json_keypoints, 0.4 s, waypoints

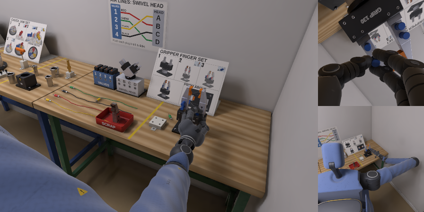R 874 -323 158, 84 54 -3, -42 69 59, 0, tips 0 -8 176, 15 12 178, -15 7 177. Base. Camera 280 -813 673, 51 67 -54, 81 -58 5
{"arm": {"points": [772.8, -387.8, 161.4, 878.0, -329.8, 152.4, 869.5, -316.0, 164.1], "thumb": [0.0, -8.2, 176.3], "index": [15.2, 11.8, 178.1], "middle": [-15.2, 7.3, 177.4]}, "base": [0.0, 0.0, 0.000]}

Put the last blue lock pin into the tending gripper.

{"arm": {"points": [786.3, -382.7, 161.5, 891.5, -324.7, 152.4, 883.0, -310.9, 164.1], "thumb": [0.0, -1.4, 173.4], "index": [15.2, 5.5, 175.6], "middle": [-15.2, 3.1, 175.7]}, "base": [-0.1, 0.0, 0.000]}
